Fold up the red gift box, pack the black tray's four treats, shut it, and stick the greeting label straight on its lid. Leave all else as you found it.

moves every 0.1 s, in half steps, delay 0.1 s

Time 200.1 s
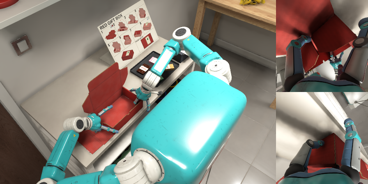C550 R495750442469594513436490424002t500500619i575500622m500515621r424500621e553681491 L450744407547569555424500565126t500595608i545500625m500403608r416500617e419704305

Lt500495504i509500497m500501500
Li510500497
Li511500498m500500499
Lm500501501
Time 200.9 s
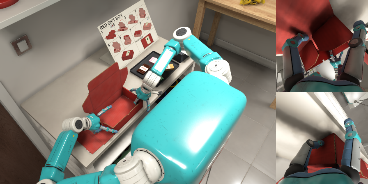C550 R495750442468594511436488424002t500500619i575500622m500515621r425500621e554681491 L449743405547569555424500565126t500590613i553500623m500407610r416500617e419703304

R500504500491498508500 L471482454497500505500i496500502
R500502500491500508500 L483474449494500505500i497500500m500499500
R500498500492500506500 L497462450491502508500t500501499i499500499
Rt500521481m500463469 L510444465485502513500t500502499
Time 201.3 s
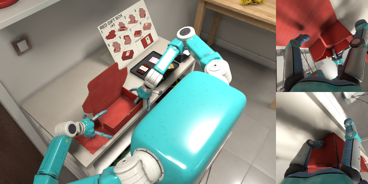C550 R495749442463593504438479425002t500500619i575500622m500516621r425500621e560681493 L444738395544573552424500565126t500592611i549500625m500405610r416500617e418698295

R500498500498498501500 L517434483482500516500i500500499m500501500
Rt500517486m500468476r501500501 L512454492486500512500t500501499i500500499m500499499
Rt500512492i497500501m500475484r503500502 Lm500500499
Rt500507495i498500501m500481489 L502498499
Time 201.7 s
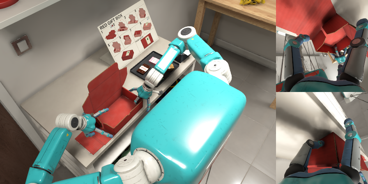C550 R495749442462592503439477424003t500500619i575500622m500516622r425500622e561681493 L446728391537582544424499565126t500594610i549500623m500405610r416500617e416687295

Rt500508495i499500500r501500500
Rt500512492i501500499m500477486r499500499
Rt500511493m500478487
Rt500512492m500477486
Rt500514490i501500500m500473482r499500500 L501498502
Rt500517487i501500500m500470478
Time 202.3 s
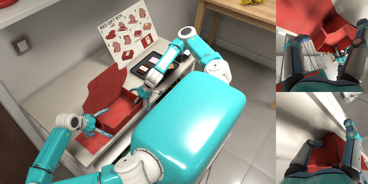C550 R495749442462592503439477424003t500499620i574500622m500516622r426500622e561681493 L446728391537582544424499565126t500594610i549500623m500406609r416500617e416687296

Rt500519484i501500500m500467473
Rt500521481m500464469 L502498499
Rt500520483m500465471
Rt500514489i496500502m500471479r504500501 Lt500492506i485500500m500511508r511500505
Rt500509495m500478487 Lt500480513i493500503m500517511
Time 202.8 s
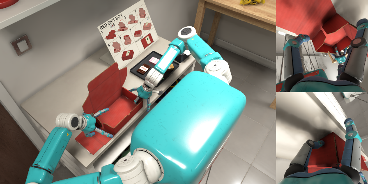C550 R495749442462592503439477424002t500500619i575500622m500516622r425500622e561681493 L446728391537582544424499565126t500593610i549500623m500406610r416500618e416687296

Rt500507496i498500501m500480489r502500501 Lt500485510i493500503m500517510r519500508
Rt500509494i501500499m500478487r498500500 Lt500506495i492500502m500518508r519500506
Rt500513490i502500499m500474483r497500499 Lt500502499i492500502m500519507r519500505
Rt500516488i502500499m500471479 Lt500491504i492500502m500519506r519500504
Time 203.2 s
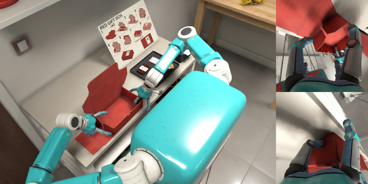C550 R495749442462592503439477424004t500499620i573500623m500516622r427500623e561681493 L446728391537582544424499565126t500584617i538500626m500427622r437500626e416687296

Rt500518486i502500499m500468475 Lt500482509i491500501m500519504r520500502
Rt500512491i500500499m500474482r501500500 Lt500470510i489500500m500519503r520500501
Rm500474483r501500500 Lt500470507i488500499m500517502r519500500
Rt500515489i501500500m500471479r499500500 Lt500468503i488500498m500515501r516500499
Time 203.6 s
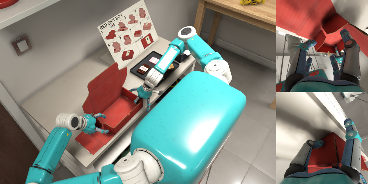C550 R495749442462592503439477424003t500500620i574500622m500516622r426500622e561681493 L446728391537582544424499565098t500560627i528500627m500449627r459500629e416687296

Rt500517486m500468475 Lt500470500i488500498m500514501r515500499
Rt500520484m500465471 Lt500473497i488500497m500514500r515500498
Rt500519484m500466472 Lt500476496i488500497m500513500r514500498
Rt500513491i496500501m500472481r503500501 L509496508499492498500t500480495i490500497m500522495r518500495
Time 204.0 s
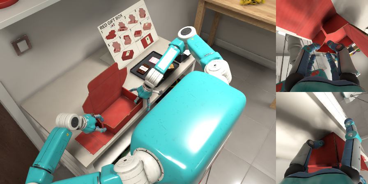C550 R495749442462592503439477424003t500500620i575500622m500516622r425500622e561681493 L446728391537582544424499565044t500523627i514500625m500466628r477500627e416687296

Rt500507495m500480488 L521492522493480495500t500486497i492500499m500521495r515500496
Rt500509494i499500500m500478486r502500500 L528488534489470493500t500491498i494500500m500517496r512500497
Rt500512492m500474483r499500500 L531486537489468493500t500493499i496500500m500510498r508500499
Rt500515489i503500499m500471479r498500499 L532488538489468493500m500507499
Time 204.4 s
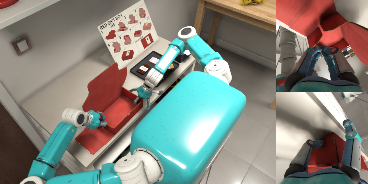C550 R495749442462592503439477424003t500499620i572500623m500516622r428500623e561681493 L451727397533583546414506551008t500508625i506500625m500487624r492500624e415687301

Rt500518486m500468475 L532488538489466493500m500506500
Rt500520483m500465471 L533488542489466493500t500495498m500506499
Rt500517486m500468475 L534488547492468494500m500507499
Rt500516487m500469476 L537492556492468494500t500493496i492500496m500505497r508500496
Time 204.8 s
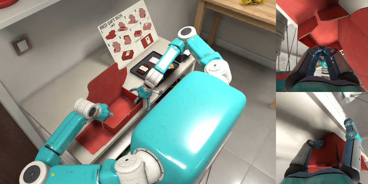C550 R495749442462592503439477424003t500500620i574500622m500516622r426500622e561681493 L458724406526585547405513528003t500508625i507500625m500491624r493500625e414688314

Rt500510493i498500501m500475484r501500501 L540494569489470493500t500492496m500506496r509500495
Rt500507496i499500500m500480488 L542496580490472495500e523496604
Rt500509494i501500500m500478486r500500501 L543498584493474495500t500492496i491500495m500507496r509500495
Rt500512492m500474483r499500499 L539498583495480497500
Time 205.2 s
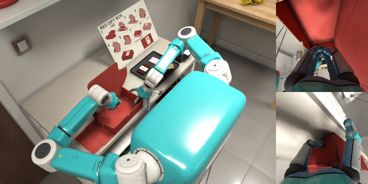C550 R495749442462592503439477424004t500499620i573500623m500516622r426500623e561681493 L466724422519587546402519505002t500507625i506500625m500492624r494500625e417688334

Rt500515489m500471479 L533498582496486498500i492500496
Rt500518486m500468475r499500499 L530498582499492498500t500493496
Rt500520483m500465470 L526500580
Rt500521481m500462466 L523504570
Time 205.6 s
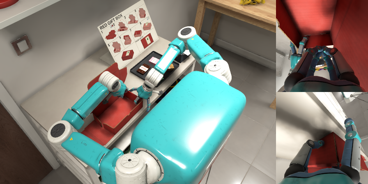C550 R495749442462592503439477424003t500500620i575500622m500516622r425500622e561681493 L473724441517588545402521496002t500507625i506500625m500492624r494500625e426688353

L522510554i493500496
Rt500516487i499500500m500467474r501500500 L521514540r508500496
Rt500510493i497500501m500474482r503500501 L522516529
Rt500506497m500479488 L517514517t500494496
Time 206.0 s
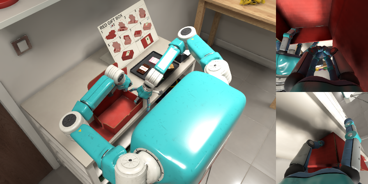C550 R495749442462592503439477424002t500500619i575500622m500516622r425500622e561681493 L477727451517588545402521496002t500507625i506500624m500492624r494500625e434688364

Rt500508495i499500500m500477486r500500501 L508506506
Rt500512491i501500499m500474482r499500500
Rt500515488i502500499m500471478 Li494500496m500506497r507500496
R502500499t500517486m500467474r499500499
Rt500512492i500500501m500473482r501500500
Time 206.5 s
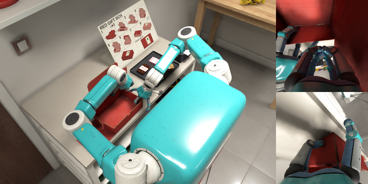C550 R495749442462592503439477424003t500500620i574500622m500516622r426500622e561681493 L479729454517588545402521496002t500507624i506500624m500492624r494500624e437689366

Rt500508495m500478486 Lr507500496
Rt500511492i499500500m500474482r499500500 L500496497t500494497
Rt500514489i500500499m500470478
Rt500517487i501500499m500467475
Rt500519484m500465470 Lt500495497i494500497
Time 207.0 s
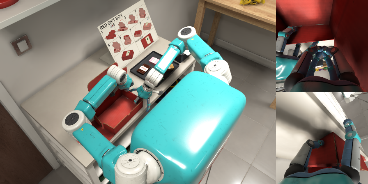C550 R495749442462592503439477424003t500499620i573500623m500516622r425500622e561682493 L479729454517588545402521496002t500507624i506500624m500492624r494500624e436689366

Rt500521482m500462466
L502500499
L502508499r506500496
L503516500i495500497
L503518500t500495497
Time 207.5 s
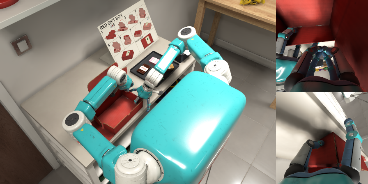C550 R495749442462592503439477424002t500500620i575500622m500515622r425500622e561682493 L479730454517588545402521496002t500508624i506500624m500492624r494500624e436689366

L502516499
L499512498
L499510498
L497510497
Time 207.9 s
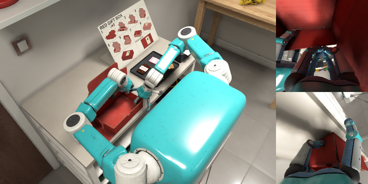C550 R495749442462592503439477424002t500500620i575500622m500515622r425500622e561682493 L479733454517587545402521496002t500508624i506500623m500492623r493500624e437691365

L496514495t500484490i480500486m500521486r522500485
L493518495t500474480i467500470m500534470r535500468
L493520495497498500500t500469474i462500460m500538461r540500458
hold
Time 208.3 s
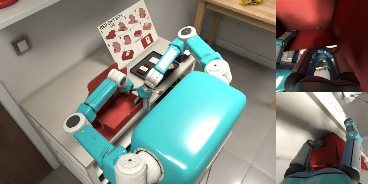C550 R495749442462592503439477424002t500500620i575500622m500515622r425500622e561682493 L479734454517587546402521496000t500506622i504500622m500494622r495500623e437692365

hold
Rt500519485m500464469 L495518494t500470475
Rt500515489m500468475 Lt500469475i462500461r539500459
Rt500512491m500471479
Rt500511493m500474482
Rt500510494m500476484 Lt500469474i461500460m500537462r540500458
Rt500509494m500477485
Rt500507496m500480488
Rt500505497m500483490
Rt500503499m500485492
Rt500502499m500487493
R500500500t500502499m500488493
Rt500501499m500489494
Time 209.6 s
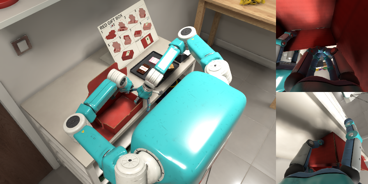C550 R495749442462592503439477424004t500498621i575500622m500516622r425500622e561682493 L479734454517587547402522496000t500505623i504500622m500494622r495500623e437692365

Rm500490495
Rt500501500
Rt500501500i501500500m500491495r499500499
Rm500491496
Ri502500499r498500499
Rm500493497
Rt500501500i500500499m500498499r500500501
Rt500499500i499500500m500501500r502500501
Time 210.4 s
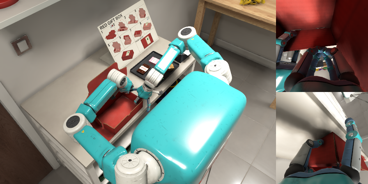C550 R495749442462592503439477424006t500497621i576500621m500516622r423500621e561682493 L479734454517587547402522496000t500505623i504500622m500494622r495500623e437692365

Rt500498500m500502500
Rt500497500m500502500
Rt500497500
hold
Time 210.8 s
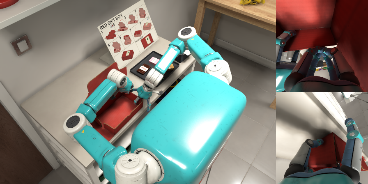C550 R495750442462592503439477424011t500495621i576500621m500519623r425500622e561682493 L479734454517587547402522496000t500505623i504500622m500494622r495500623e437692365

hold
Rm500499499
hold
hold
Rm500498499
hold
hold
Rm500498499
hold
R498500501m500497499
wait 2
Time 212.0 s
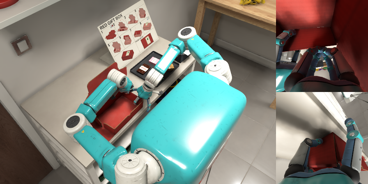C550 R495750442462592503439477424014t500493621i576500621m500521622r425500622e561682493 L479734454517587547402522496000t500505623i504500622m500494622r495500623e437692365

Rm500497499
hold
Rt500501502i521500487m500501501r478500486
Rt500502502m500502501
Rt500503501m500502501r483500488
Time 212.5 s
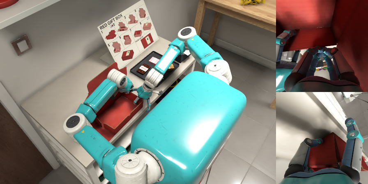C550 R495750442462592503439477424014t500493622i580500619m500520622r421500620e561682493 L479734454517587547402522496000t500505623i504500622m500494622r495500623e437692365

Rt500501499i506500495m500497499
Rt500505496i499500501m500488496r499500499
Rt500511492i495500504m500479490r503500502
Rt500514489m500475486r505500504
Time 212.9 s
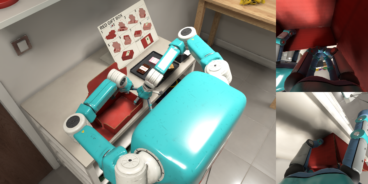C550 R495750442462592503438477425011t500496622i596500609m500520623r407500611e561682493 L479734454517587547402522496000t500505623i504500623m500494622r495500623e437692365

Rt500512491i495500504m500480488r505500504
Rt500512491i495500504m500480488r506500504
Rt500512492i495500504r506500504
Ri494500504r506500504
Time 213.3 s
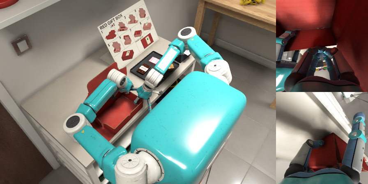C550 R495750442462592503439477424004t500499620i590500613m500516621r411500615e561682493 L479734454518587547402522496000t500505623i504500622m500494622r495500623e437692365

Ri495500503r506500503
hold
Ri496500502r504500502
Ri495500502r505500502
hold
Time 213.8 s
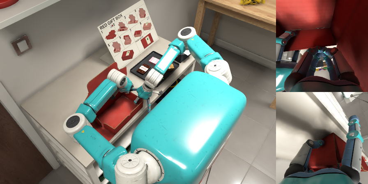C550 R495750442462592503439477424004t500499620i583500618m500516621r420500620e561682493 L479734454517587547402522496000t500505623i504500622m500494622r495500623e437692365

Ri495500502
R500494500
hold
hold
L497510497
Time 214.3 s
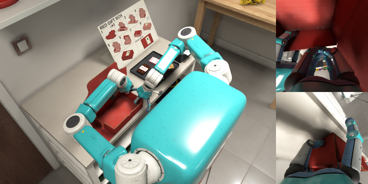C550 R495750442462592503439477424004t500499620i577500621m500516621r424500621e561682493 L479734454518587547402522496000t500505623i504500622m500494622r495500623e437692365

L500500497
L500492497
L502486496t500468473i461500459
L499484496t500470476i463500463m500535466r538500462
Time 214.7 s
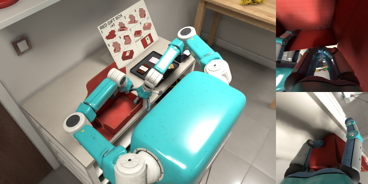C550 R494750442462592503439477424004t500499620i576500621m500516621r424500621e561682493 L479734453517588545402521495000t500506623i504500623m500494622r495500623e437692365

L496488493t500469474i462500461m500536464r539500460
L495494491t500468473i461500459m500537462r540500458
L496500493
L499504496
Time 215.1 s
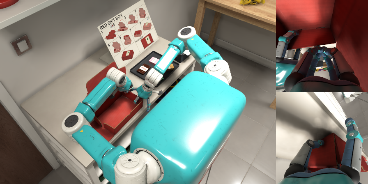C550 R495749442462592503439477424004t500499620i576500621m500516621r424500621e561682493 L478732452517588545402521495000t500506624i504500623m500494622r495500623e436691364

L500506497i461500458r540500457
L500506497t500470475i463500463m500535466r538500462
L499506498t500476482i469500473m500528476r532500472
L499506498t500482488i477500483m500521485r524500482
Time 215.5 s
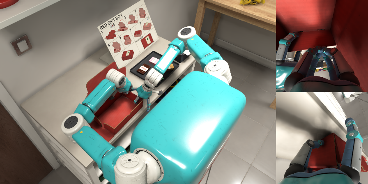C550 R495750442462592503439477424004t500499620i576500621m500516621r424500621e561682493 L478733452517588545402522495000t500506624i504500623m500494622r495500623e435692364

L499508498t500473479i467500468m500531471r534500467
Lt500469472i462500458m500537461r539500457
L500508500
Li462500459m500536462r539500457
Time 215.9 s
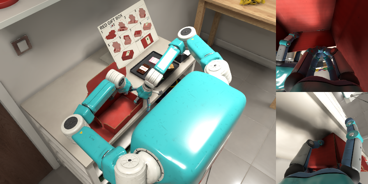C550 R495750442462592503439477424004t500499620i576500621m500516621r424500621e561682493 L477733451517587546402522495000t500506624i504500623m500494622r495500623e435692363

Lt500468473i461500459m500537462r540500457
hold
L500510500
L499514498
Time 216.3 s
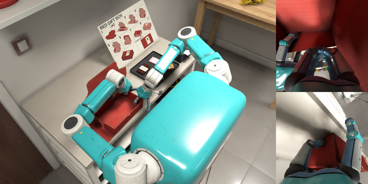C550 R495750442462592503439477424004t500499620i576500621m500516621r424500621e561682493 L477733452517587546402522495000t500505624i504500623m500494622r495500623e435692363

L499516498
L497520500
hold
hold
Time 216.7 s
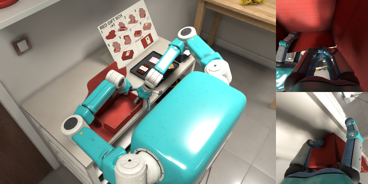C550 R495750442462592503439477424004t500499621i576500621m500516621r424500621e561682493 L477734451517587546402522496000t500505624i503500622m500494622r495500623e435692363

hold
L496518498i462500460
L495520497
L495522497
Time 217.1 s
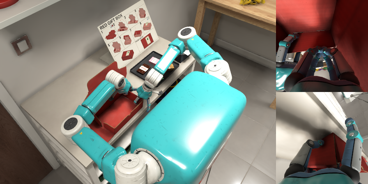C550 R495750442462592503439477424004t500499621i576500621m500516621r424500621e561682493 L477734451517587546403522496000t500506624i503500622m500494622r495500623e435692363

L496524498
L494526500
L493528498
hold
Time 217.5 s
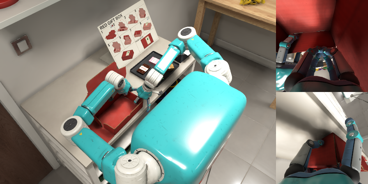C550 R495750442462592503439477424004t500499621i576500621m500516621r424500621e561682493 L477734451518587547403522496000t500506624i503500622m500494622r495500623e434693362

hold
R500494500
L493530498
hold
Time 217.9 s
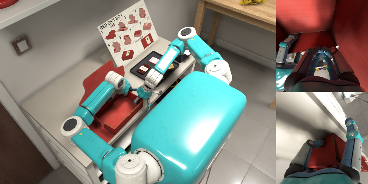C550 R495750442462592503439478424004t500499621i576500621m500516621r424500621e561682493 L477734451518586547403522496000t500506624i503500622m500494622r495500623e434693362

L493532498t500470476i462500466m500535467r541500463
L493534498t500473480i466500473m500531473r537500470
Lt500477484i470500479m500527479r532500476
Lt500480488i476500485m500522485r528500482
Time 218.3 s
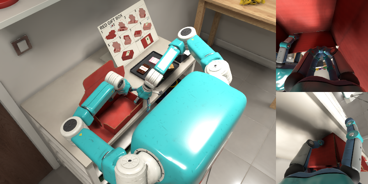C550 R495750442462592503439478424004t500499621i576500621m500516622r424500621e561682493 L477734451518586547403522496000t500506624i502500623m500493622r495500625e434693362

Lt500484491i482500490m500517490r522500487
Lt500488494i489500495m500510495r516500492
Lt500489495i491500497m500509496r514500493
Rt500509494i499500501m500483491
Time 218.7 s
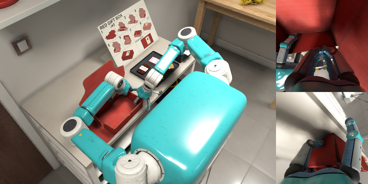C550 R495750442462593503439478424004t500499621i576500621m500516622r424500621e561682493 L477734451518586547403523496003t500508625i501500623m500492623r493500627e434693362

Rt500507496m500487493
Rt500506497m500489495 Lt500492496i498500498m500506498r509500494
Rt500505497m500491495 Lt500493496m500505498r508500494
Rt500504497m500492496
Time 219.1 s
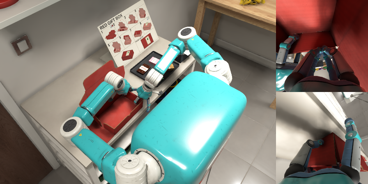C550 R495750442462592503439478424005t500497622i576500622m500516622r424500621e561682493 L477734451518586547403523496003t500508626i501500623m500491623r493500626e434693361

Rt500504498m500493497 Li497500497m500506497r509500494
Rm500494497 Lt500492496
Rt500505497 L494532500i496500499m500506498r510500496
Lt500493496
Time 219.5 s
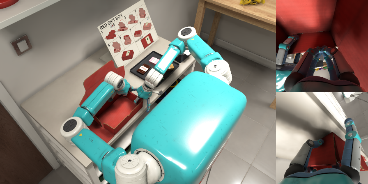C550 R495749442462592503439477424006t500497622i575500622m500516622r424500621e561682493 L477735451518586547403523496004t500508625i502500622m500491622r492500625e434693362

Ri501500499r499500500
Lm500505498r510500496
Rt500505498i502500499m500495498r498500500 L496528501t500493496
L498520501
Ri502500499r499500499 L500512503t500494496
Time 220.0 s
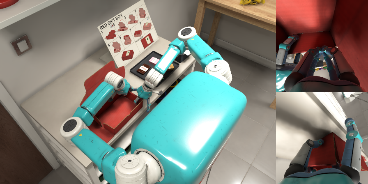C550 R495749442462592503439477424006t500497622i576500621m500516622r423500621e561682493 L477734451518586547403522496004t500508625i502500622m500491623r493500626e434693362

Rr499500499 L503504503i497500499r509500496
L504494505m500505498
L505486503t500494497i498500498r508500495e502484509
L506480500i497500497
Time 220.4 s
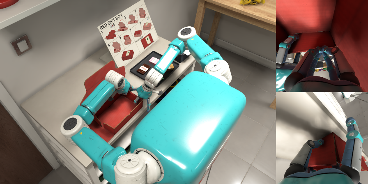C550 R495750442462592503439477424006t500498622i578500621m500517623r422500620e561682493 L477734451517587545402522495005t500509624i503500623m500490623r493500626e435692363

L505478496t500495497m500505497r507500495
L503484495i496500497r506500495
Li496500497
Lm500504498
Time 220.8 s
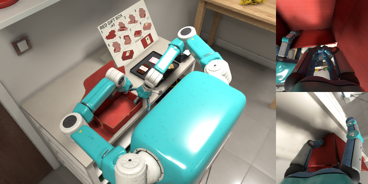C550 R494749442462592503439477424006t500498622i578500620m500517623r421500620e561681493 L478730451517588545402522495005t500509624i504500623m500491623r494500624e434689363

hold
hold
Rt500502499m500497499 L493478470t500501499i502500500m500499500r501500499
Rt500499500m500499500 L484462438t500522504i524500505m500479504r480500504
Rt500498500m500501500 L476466416497496497500t500541502i547500503m500458502r458500502
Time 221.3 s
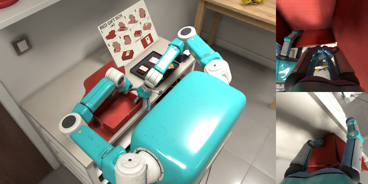C550 R495750443462592503439477424006t500498622i578500620m500518623r421500620e561682493 L477729449517588545402522495006t500509624i505500622m500490623r493500624e433689362

Rt500497500m500503500 L472480405496490493500t500545499i549500500m500454499r453500499
Rt500497500m500504500 L467486402494486490500t500532496i536500497m500467497r464500497
Rt500489500i505500497m500507499r495500497 L461490402492484488500t500515496i518500496m500484497r480500496
Rt500487501i510500494m500505500r490500494 L455494404491480484500t500504498r492500498
